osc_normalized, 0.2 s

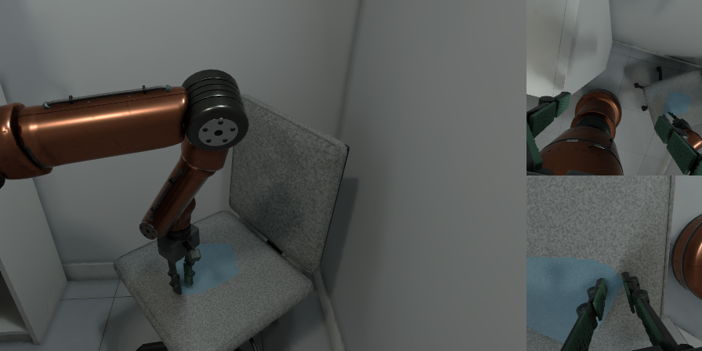R 312 -517 501, -1 0 -100, -75 66 1, 30. L 508 -45 1082, 0 0 -100, 0 -100 0, 138. Camera -421 -634 1327, 83 -10 -54, -9 -99 5

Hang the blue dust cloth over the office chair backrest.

[0.000, 0.002, -0.070, 0.000, 0.000, 0.000, 0.57, 0.000, 0.000, 0.000, 0.000, 0.000, 0.000, -1.00]
